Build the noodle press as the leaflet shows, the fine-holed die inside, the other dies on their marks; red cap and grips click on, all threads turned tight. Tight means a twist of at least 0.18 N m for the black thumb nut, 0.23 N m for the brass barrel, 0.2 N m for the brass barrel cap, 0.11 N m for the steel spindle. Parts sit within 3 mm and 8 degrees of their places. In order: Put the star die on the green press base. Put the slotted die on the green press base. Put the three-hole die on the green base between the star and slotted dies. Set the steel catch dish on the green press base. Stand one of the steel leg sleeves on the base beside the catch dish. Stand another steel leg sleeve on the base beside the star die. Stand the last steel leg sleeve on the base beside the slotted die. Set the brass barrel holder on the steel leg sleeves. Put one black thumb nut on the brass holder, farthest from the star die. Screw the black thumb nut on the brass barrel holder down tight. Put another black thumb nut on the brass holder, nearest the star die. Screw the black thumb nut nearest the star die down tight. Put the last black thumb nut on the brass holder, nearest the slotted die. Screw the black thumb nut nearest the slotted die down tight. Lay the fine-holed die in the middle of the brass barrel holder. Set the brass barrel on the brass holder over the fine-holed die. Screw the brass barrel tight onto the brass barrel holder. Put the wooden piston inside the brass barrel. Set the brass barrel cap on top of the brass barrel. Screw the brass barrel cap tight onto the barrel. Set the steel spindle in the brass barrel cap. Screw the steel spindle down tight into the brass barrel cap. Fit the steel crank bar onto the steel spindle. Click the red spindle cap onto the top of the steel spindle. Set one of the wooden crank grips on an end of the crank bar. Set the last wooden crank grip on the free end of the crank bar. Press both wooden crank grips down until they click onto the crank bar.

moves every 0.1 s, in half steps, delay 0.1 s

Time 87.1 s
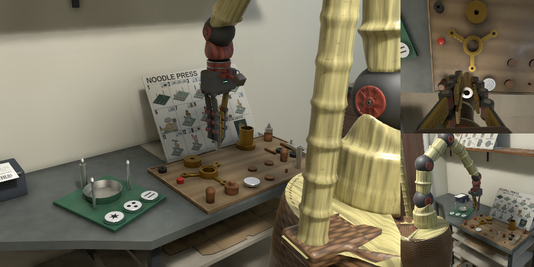C521 R509604514501600501575498566016e550458455

R370496436499496504500
R370498436499496502500
R370498434
R370496434499496502500
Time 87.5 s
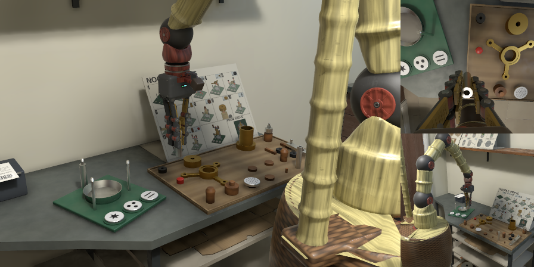C521 R482603501501600501573499568016e538461450

R370496436499496504500
R372496437499496504500
R379498439
R390498445499496502500
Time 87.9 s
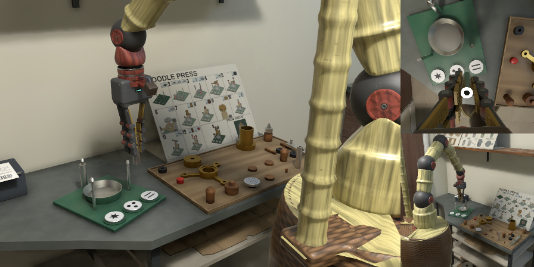C521 R455603488501600501571499570016e524466446

R408500453
R428504464
R453508477
R477512488
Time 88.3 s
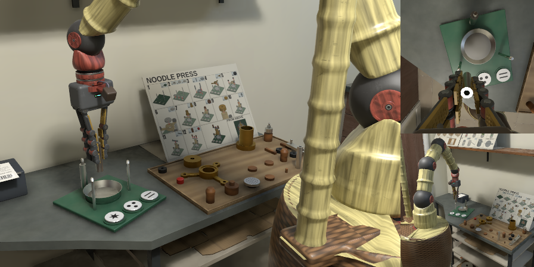C521 R435604478501600501570499571016e513473443

R491506495
hold
R503496499
hold
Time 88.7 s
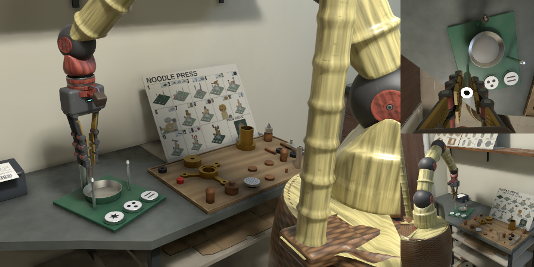C521 R431606477500600500570500571016e510475442

hold
hold
R504496499
R506496500
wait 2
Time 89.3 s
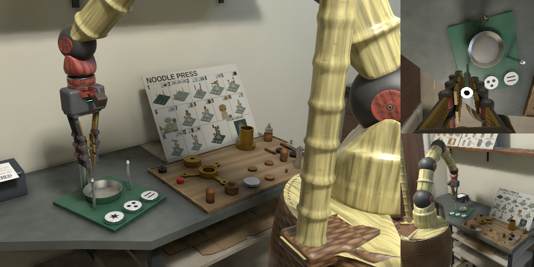C521 R432606477500600500570500571016e510475443

hold
R504498499
R504502499499500502500
R504504499
R504506499
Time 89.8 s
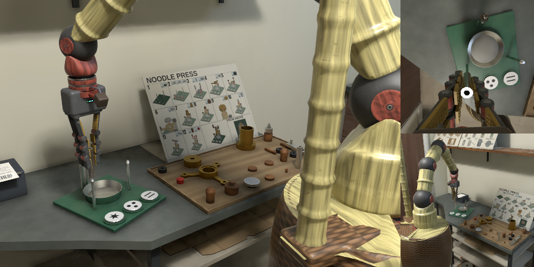C521 R432607477500600500570500571016e510475443

R504508499
R503510497
R503506499
hold
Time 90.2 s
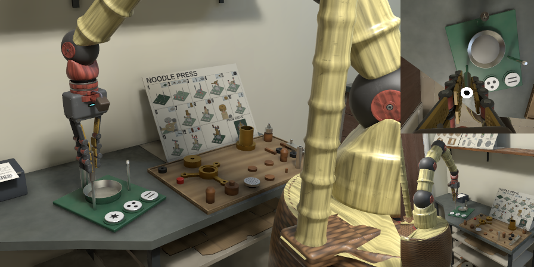C521 R432609477499600500570501571016e510476443

hold
hold
R503512499
R503530499
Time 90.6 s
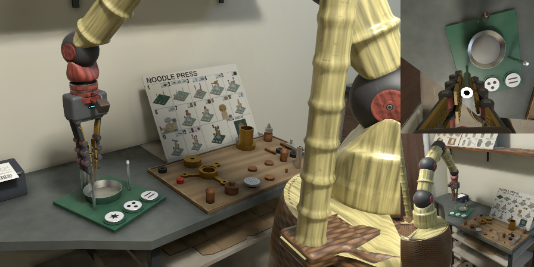C521 R432610477499600500570501571016e510476443

R503542499
R503540499
R503540499
R503540499
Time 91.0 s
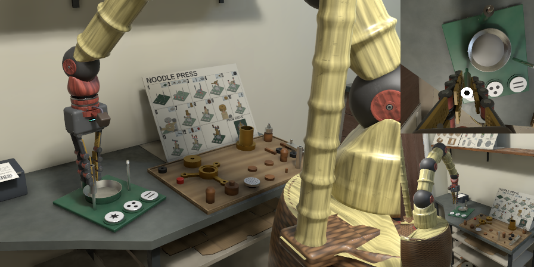C521 R432619477500600500570501571016e506481445

R503540499
R504540499
R503532499
R504522499
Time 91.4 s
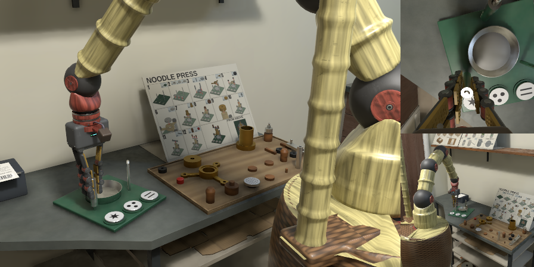C521 R432627477499600500570501571016e503486446

R503508499
hold
hold
R503496499500500500524
hold
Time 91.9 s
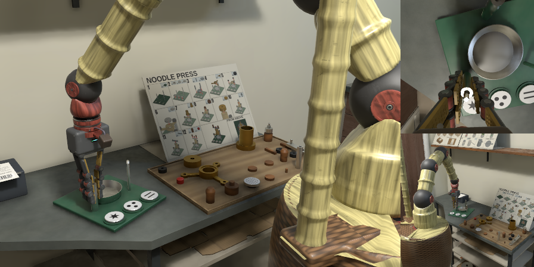C521 R432631477499600500570501571016e502488447

hold
hold
hold
hold
hold
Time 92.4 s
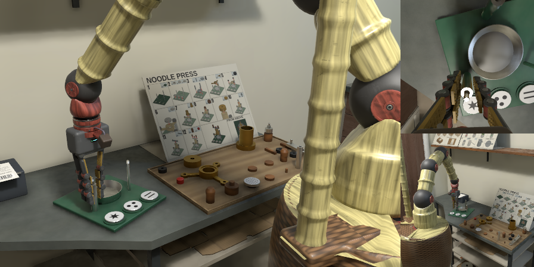C521 R432631477499600500570501571026e502488447

hold
hold
hold
R503480499
R503452499
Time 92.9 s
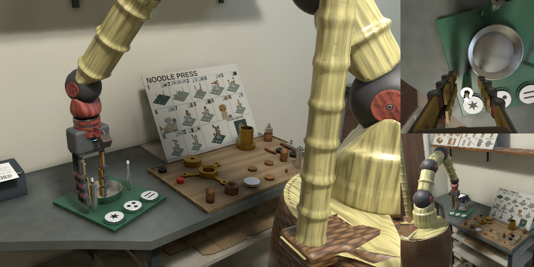C521 R432631477499600500570501571040e502488447

R506418502
R511396504
R533400514
R566420529
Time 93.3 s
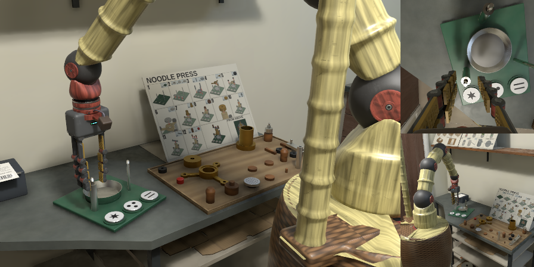C521 R433617477499600500570501571040e507479445

R597452544
R616478555
R627496556501498498500
R628502557
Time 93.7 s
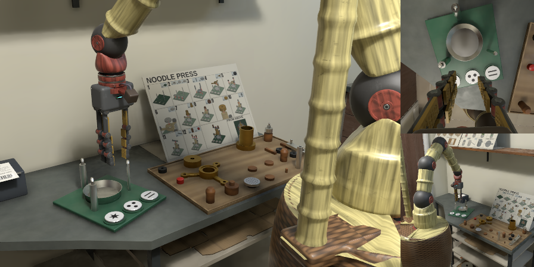C521 R450606485498600500570501571040e521469446

R628506557
R628506557
R628506557
R626506558
